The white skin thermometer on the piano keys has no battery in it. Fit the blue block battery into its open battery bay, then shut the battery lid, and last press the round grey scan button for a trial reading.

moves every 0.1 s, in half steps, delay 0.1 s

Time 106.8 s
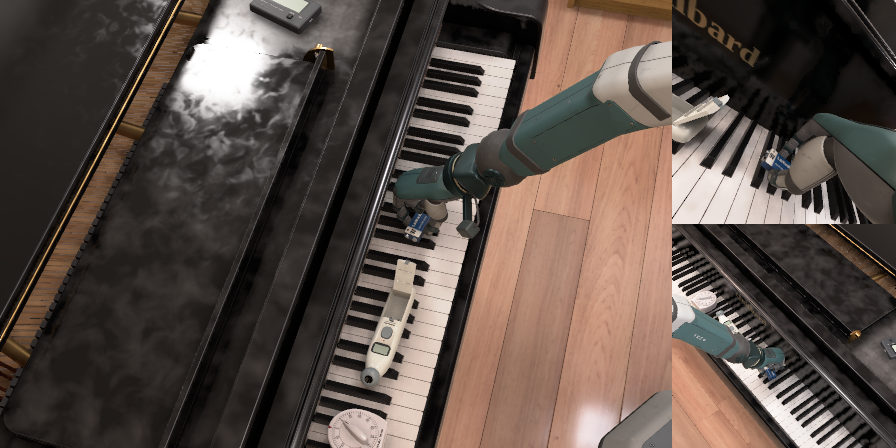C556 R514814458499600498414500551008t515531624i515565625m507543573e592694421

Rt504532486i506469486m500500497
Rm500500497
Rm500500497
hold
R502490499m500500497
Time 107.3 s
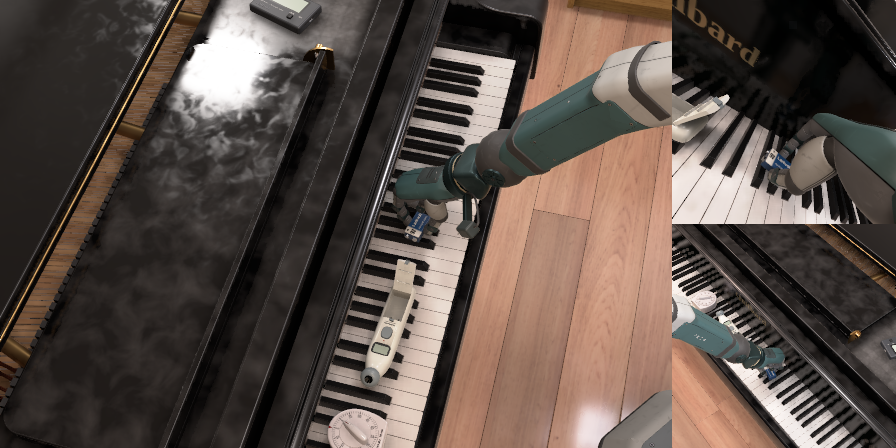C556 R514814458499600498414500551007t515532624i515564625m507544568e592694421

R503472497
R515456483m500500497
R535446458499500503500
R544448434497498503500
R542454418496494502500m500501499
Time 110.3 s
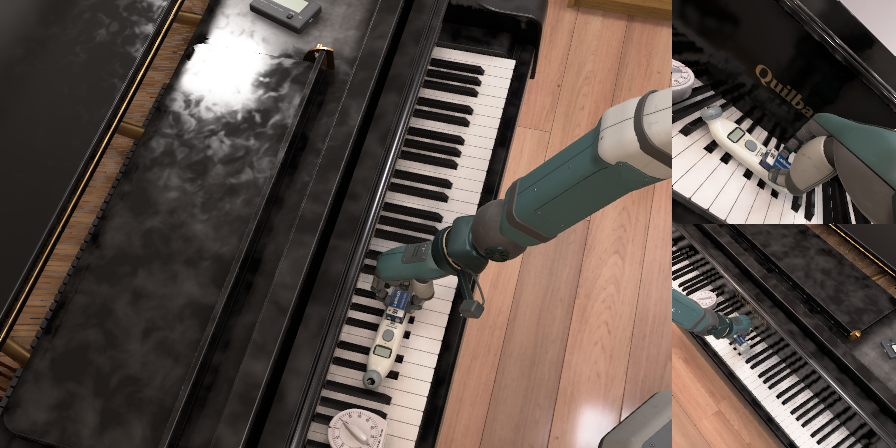C556 R506810423492600495406494534008t515532624i515565625m507545563e590690406

R504522500
R504518500500500500500
hold
hold
R501508502498500494500
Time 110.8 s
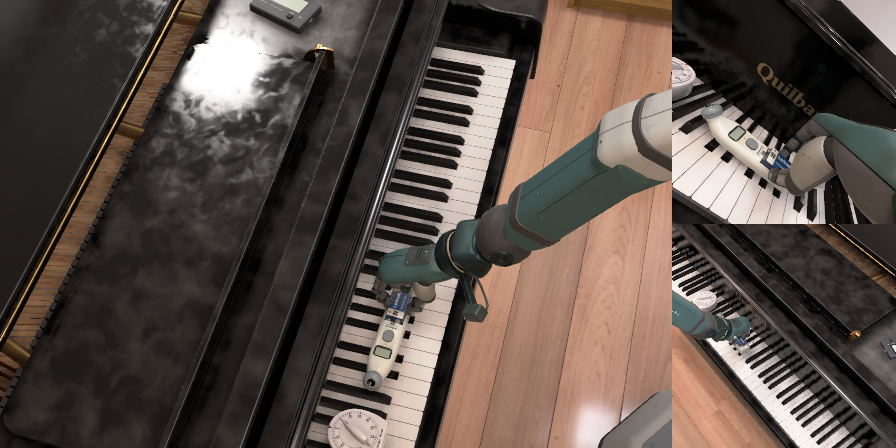C556 R506811423490599495406492534007t515533623i515565625m507545563e589690406

R501498502
R499492503498500494500
R498486501498500494500t502524491i505475491
R498490501t500508498i501491498
Rt500499500i499501500
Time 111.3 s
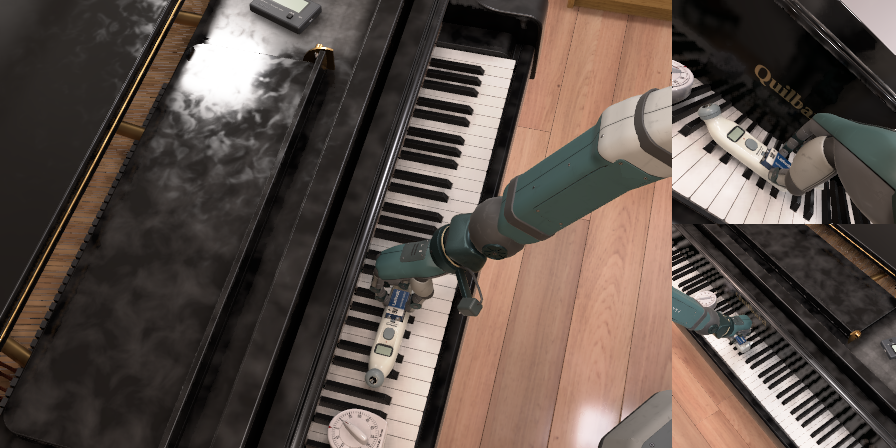C556 R506810423494600494406496534008t515533623i516565625m507545563e590690406

Rt501497500i498503500
R500500500500500500500t501496500i499504500
hold
Rt500497500m500500501
Rt500497500i500499499m500499505
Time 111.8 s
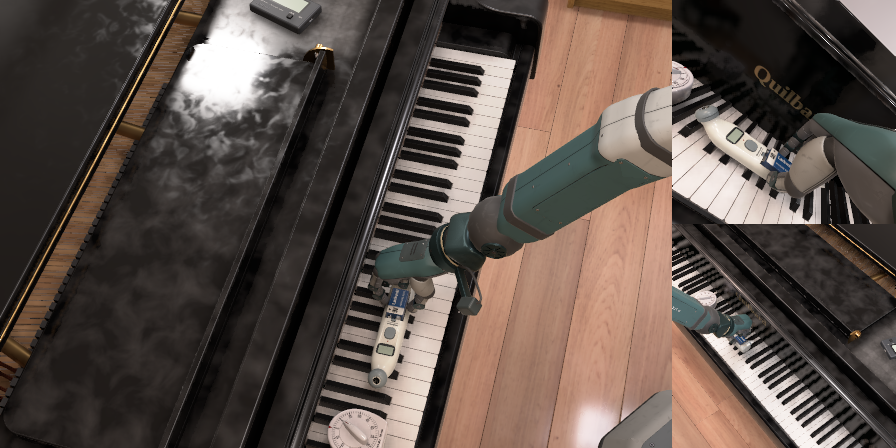C556 R506809423495600494406497534015t515528624i515570626m507545563e591689406

R501498502t500497500
R501488502i500499500
R500480500m500500502
R499474498502498499500m499500504
R497474499504494500500t500503501i500496500m499500506
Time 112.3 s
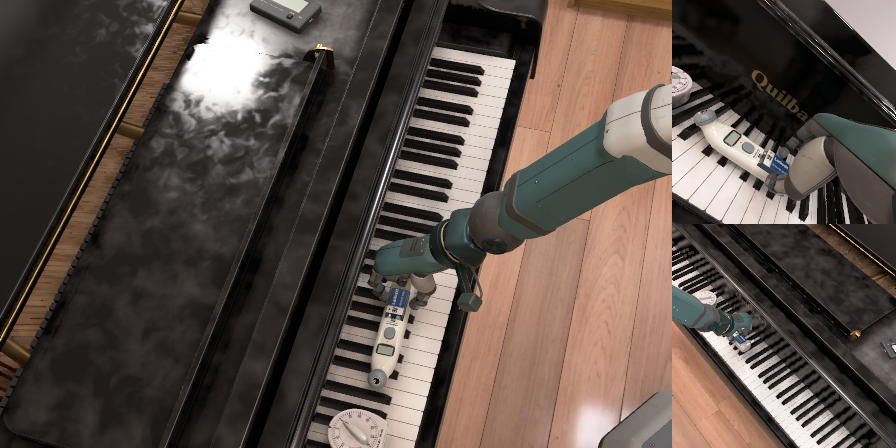C556 R506806423495600494406497534017t515525624i515569625m507544569e592688405

R495484498509488501500i500495500
R494494496513484499500t500504500i500495500
R495498498509488501500t500505500i500495500
Rt500505500i500495500
Ri500495500
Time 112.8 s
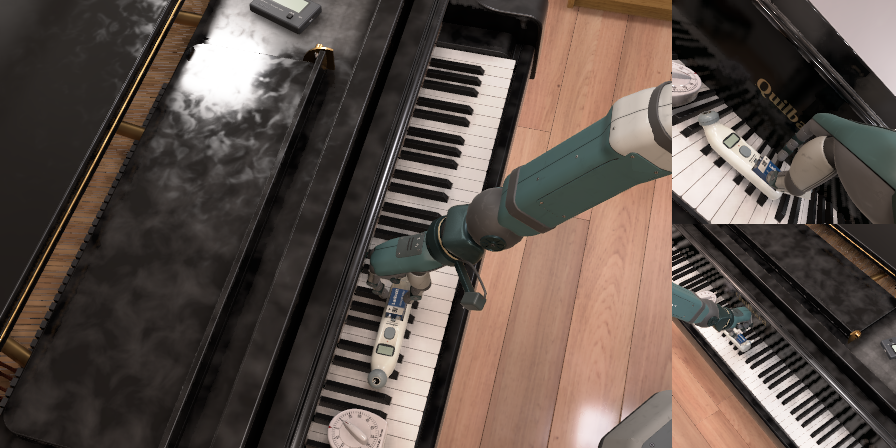C556 R504803423495600501403494524008t515530624i515563626m506543574e593687405

Rt500504500i501495500
Rt500504500i501495500
Rt500505500i501495500
Rt500505500i500495500
Rt500505500i500495500
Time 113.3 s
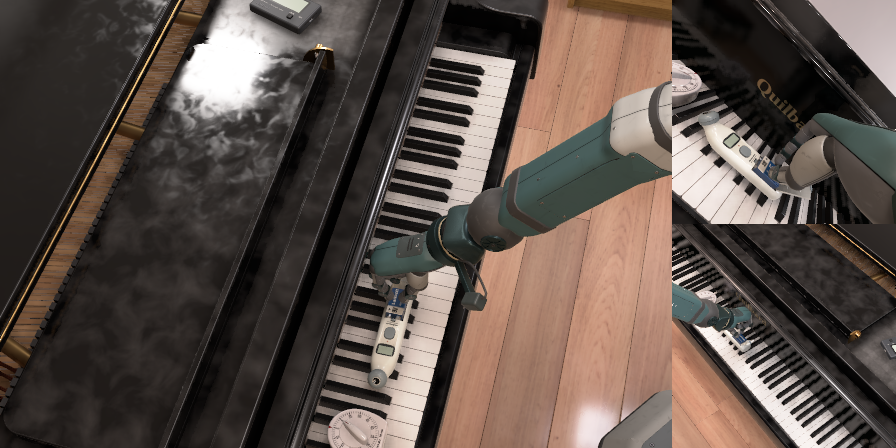C556 R504803423494600501403494524000t515536624i517555626m506544574e593687404

R500502500t500505500
hold
R501504502t500505498i501494498
Rt501507497i502491497m500500497
R503508501t500504498i501494498
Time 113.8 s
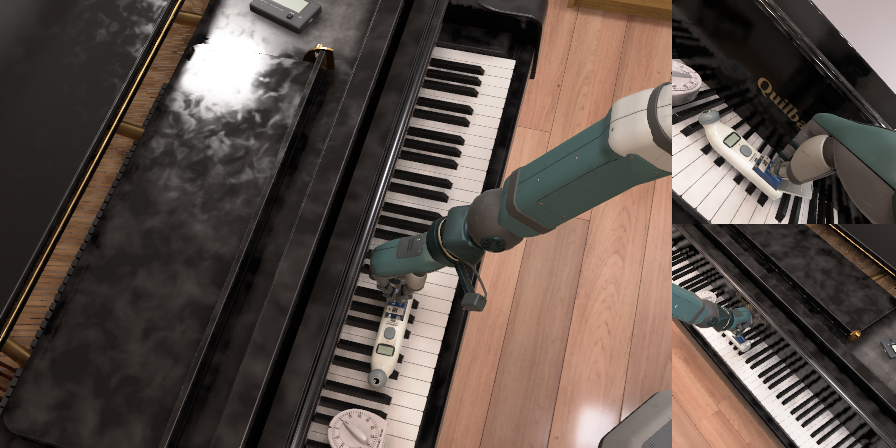C556 R505804423495600501403494524000t515540624i517552626m506544574e593687405

R504516500t500504499m500500497
R504520500m500500497
R502522499i501496499
R502520499i501495499
R500522500t500509497i501491497m500500499
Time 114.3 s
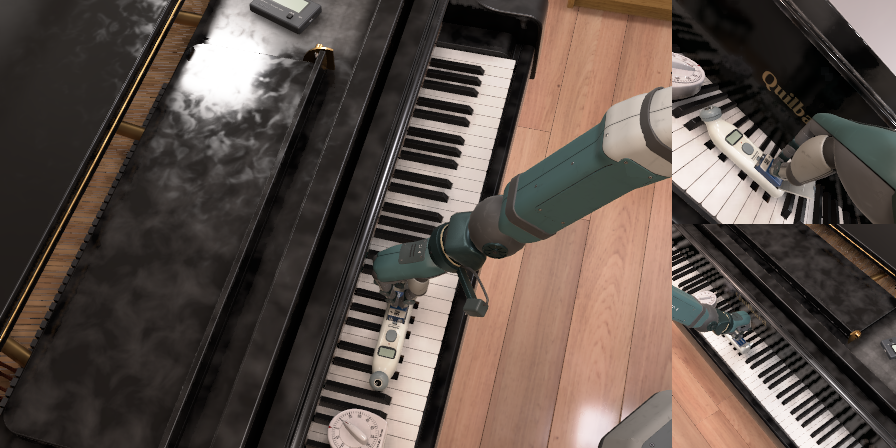C556 R505808422494600501403494524000t516540625i517551625m506544569e591689405

R501528502t501512496i502489496m500500497
R501528502
R503528501t501511496m501500497
R502528499i501491497m501501498
R502528499i500490496m500501498
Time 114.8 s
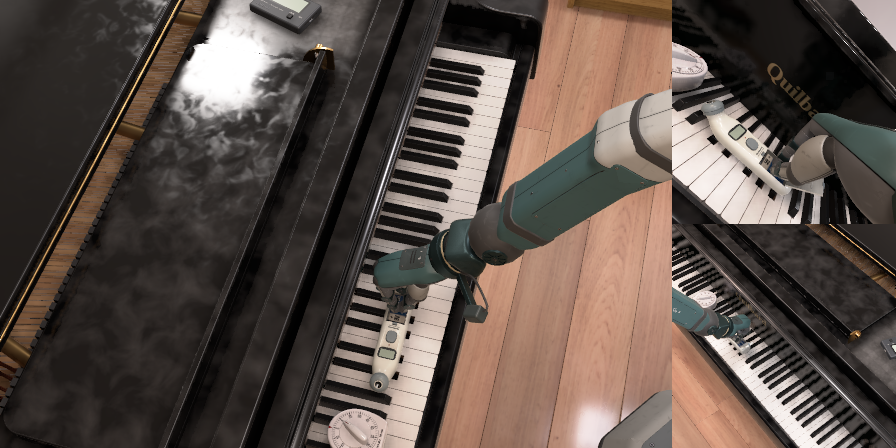C556 R505811423494600501403494524000t515541624i518550625m506544565e589691406

R500534500t502511497m500501498
R501536502t502508498i501492497m500500499
Rt502506499i501495499m500500502
Rt502505499i501497499m500499504
Rt502509498i501492497m500499505
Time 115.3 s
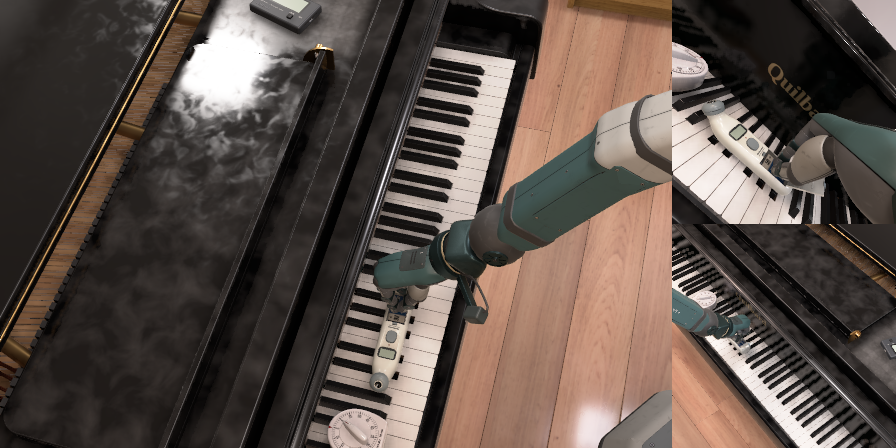C556 R505811423494600501403494524000t514541624i517551626m507545565e588691406

Rt502511497i501489496m500500501
R501526502t502509498i501491497m500501497
R499510503t502507498i501492497m500500497
R497492503t502505498i501493498m500500498
R497470503t502503499i501496499m500500501
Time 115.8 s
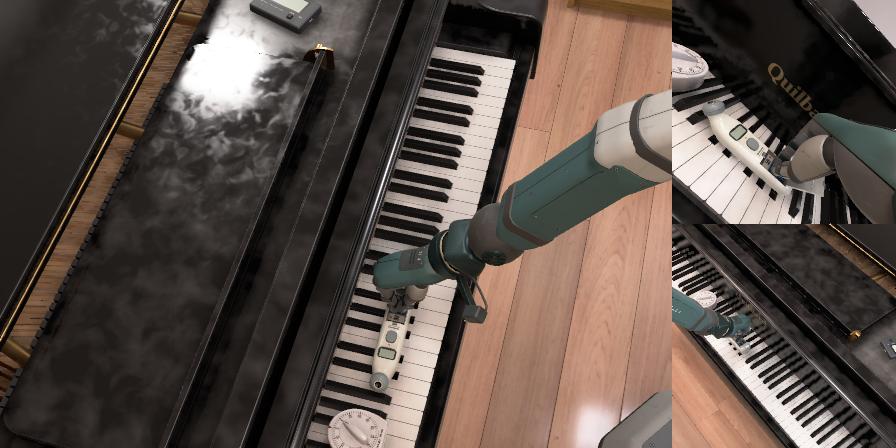C556 R505811422495600501403495524000t514542624i517551626m507544565e589691406

R503452503502500510500t501502500i500501500m500499504
R511448506506502519500t501505499i500499499m500499506
R516450517506504526500t501504499i500499500
R519454531507506527500t501501499i499502500m500500504
R520464550507510523500t501499499i499505500m500500504
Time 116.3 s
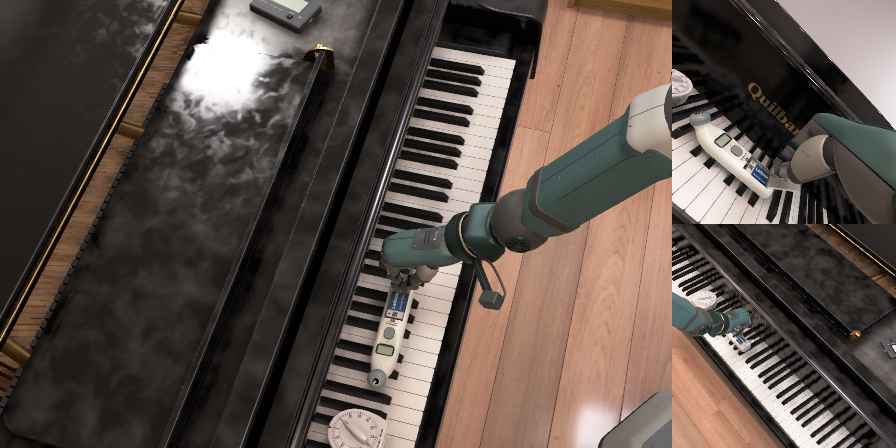C556 R507799426480598505406480526000t514540625i517551625m507543571e597684405

R520478565504514516500t501498499i499505500
R516504567502514506500i499505500
R511528558499510498500i500505500
R503542540498508496500i499505500
R500546517i499505500
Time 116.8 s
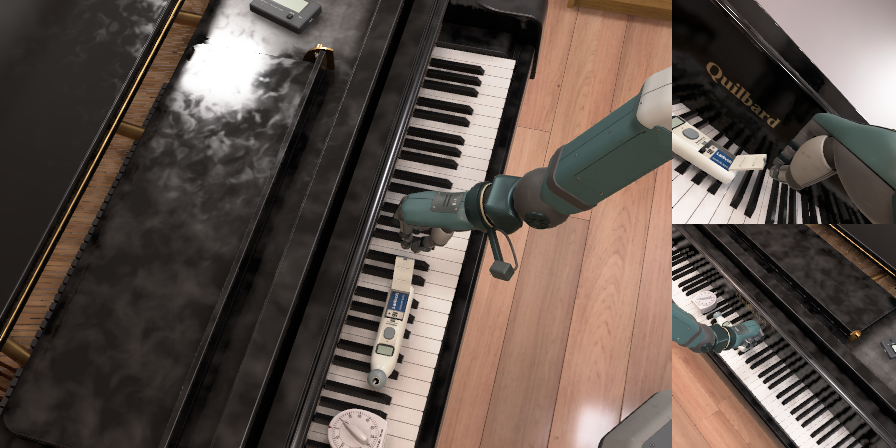C556 R510798440473596510411471535000t515537624i517551625m507543574e599684410

R498532501501500497500i499505500
R495512487501496497500i499505500
R494494481500496500500i499505500
R496484480500496500500i499505500
R495482478500496500500i499505500
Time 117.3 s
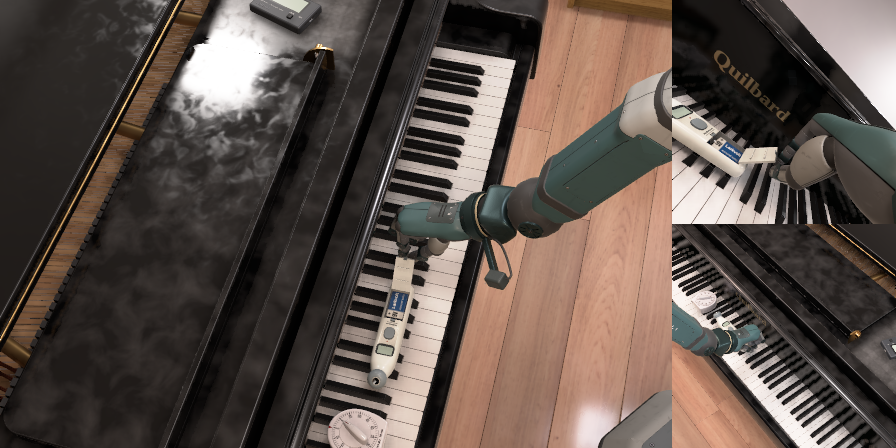C556 R510804439474596510410473534000t515537624i517552626m507543574e595687411

R494482474500496500500i499505500
R492484471500494500500i499507501
R490484465500492500500i499504500
R488492460498492494500
R486500456495492489500
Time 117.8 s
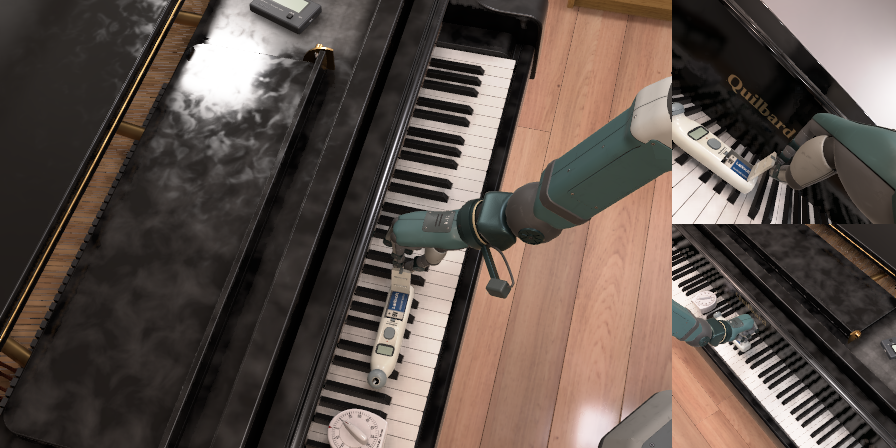C556 R507799431474596508408473529000t515537624i516553626m507543574e597684407

R487508458497492486500i499504500
R487512464496492484500t500502500i500502500
R488516470496494484500t500504501i500499500
R490518476496496484500t500504500
R492518481497496486500t500504500i500499500
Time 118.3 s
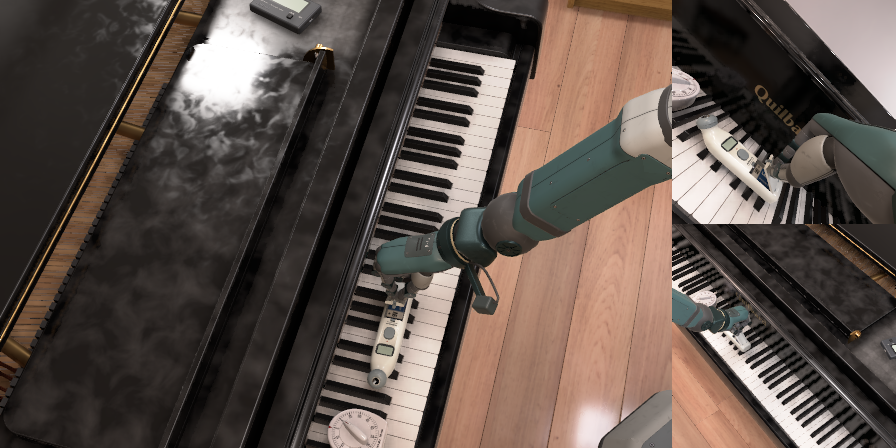C556 R505802422487599503404487523000t515539625i517551626m507543574e595685404

R495516487497496488500t501504498i501495498m500500499
R497510493499498492500m500500497
hold
Rm500500497
Rm500500497
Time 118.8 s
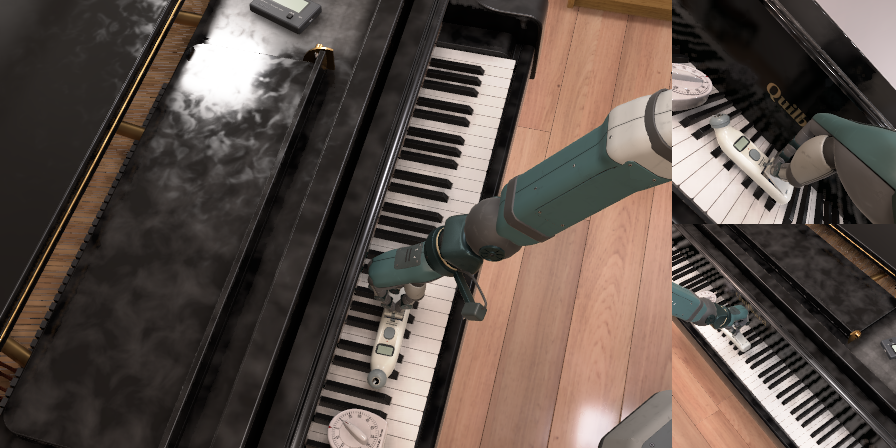C556 R504805419495600501402495521000t515540624i517551625m507543571e592687403

hold
R498506501
R497512503
R500516504t500503499
R503518501m500501499
R502520499i501497499
